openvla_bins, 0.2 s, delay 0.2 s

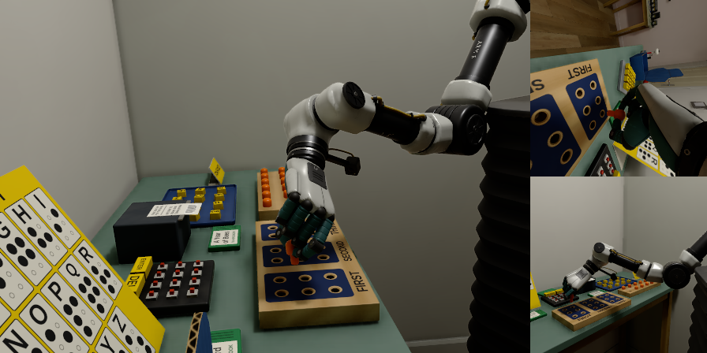R 33 113 627, -48 87 3, 38 24 -90, 8, tips 18 31 106, 18 62 108, 6 45 65, -10 42 58, -22 41 53. Base. Camera 365, -6 -96 -27

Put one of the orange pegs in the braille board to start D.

125 130 126 128 125 126 0 128 128 128 128 128 128 128 128 128 128 128 128 128 128 128 128 128 128
